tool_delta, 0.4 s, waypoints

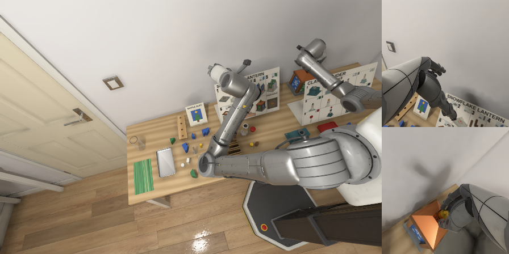R 647 875 891, 0 100 0, 84 0 54, 25, tips 15 29 134, 25 71 136, 6 71 135, -12 47 60. L 78 595 633, 35 72 59, 79 11 -61, 104, tips 9 10 133, 25 -112 135, 6 -113 135, -11 -113 131. Base. Camera 1853, -13 86 50, 99 15 0

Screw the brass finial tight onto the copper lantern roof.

R500501500500500431507t500497500i500505499m500504501r500497510 L500500500 B500500500
